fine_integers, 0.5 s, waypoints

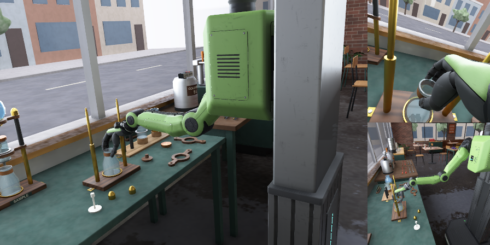R 733 -117 124, 27 24 -93, 94 -27 20, 43, tips 16 21 125, 24 78 125, 6 78 125, -10 43 56. Base. Camera -274 720 595, 56 -78 -28, -82 -56 -7
73285,-11707,12354,-24105,-18885,-5757,4251,1602,2071,12450,2396,7807,12542,587,7838,12498,-1024,4287,5621,0,0,0

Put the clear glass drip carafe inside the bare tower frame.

73246,-11712,12366,-24100,-18884,-5752,6003,1535,978,12462,2413,8429,12519,587,8485,12489,-1024,4187,5971,0,0,-6
